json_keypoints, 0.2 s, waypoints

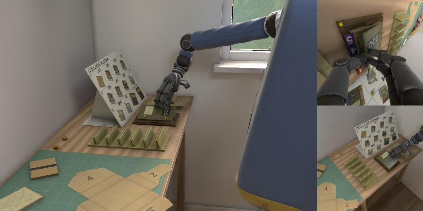R 781 -507 52, 6 75 -66, -14 66 74, 1, tips 0 -14 177, 15 10 177, -15 8 178. Base. Camera -86 861 654, 51 -79 -35, -85 -53 -2
{"arm": {"points": [773.4, -597.2, 130.3, 782.6, -513.7, 44.0, 779.8, -500.1, 59.4], "thumb": [0.0, -14.1, 177.4], "index": [15.2, 9.9, 177.3], "middle": [-15.2, 8.4, 178.0]}, "base": [0.0, 0.0, 0.000]}

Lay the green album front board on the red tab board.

{"arm": {"points": [773.5, -597.8, 130.1, 782.8, -515.1, 43.0, 780.0, -501.2, 58.4], "thumb": [0.0, -14.5, 176.3], "index": [15.2, 11.4, 177.3], "middle": [-15.2, 10.0, 178.0]}, "base": [-0.1, -0.1, 0.000]}
